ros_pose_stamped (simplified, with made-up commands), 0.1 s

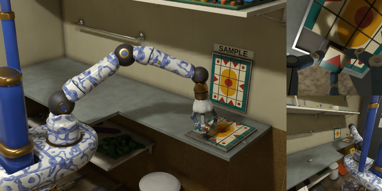R 536 -400 57, 10 -12 -99, 8 -99 13, 51, tips 0 -30 146, 30 17 146, -31 17 146. Base. Camera -658 -1292 838, 62 68 -39, 74 -67 1
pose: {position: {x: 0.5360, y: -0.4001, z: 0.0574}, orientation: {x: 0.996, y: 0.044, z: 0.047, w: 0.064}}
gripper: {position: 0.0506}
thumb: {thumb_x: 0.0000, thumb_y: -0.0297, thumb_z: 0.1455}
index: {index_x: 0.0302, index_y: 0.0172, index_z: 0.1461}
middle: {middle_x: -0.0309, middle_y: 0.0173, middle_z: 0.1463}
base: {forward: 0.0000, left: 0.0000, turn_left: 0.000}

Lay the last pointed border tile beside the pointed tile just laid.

pose: {position: {x: 0.5359, y: -0.4001, z: 0.0575}, orientation: {x: 0.996, y: 0.044, z: 0.047, w: 0.064}}
gripper: {position: 0.0359}
thumb: {thumb_x: 0.0000, thumb_y: -0.0276, thumb_z: 0.1447}
index: {index_x: 0.0184, index_y: 0.0148, index_z: 0.1431}
middle: {middle_x: -0.0197, middle_y: 0.0148, middle_z: 0.1433}
base: {forward: 0.0000, left: 0.0002, turn_left: 0.000}
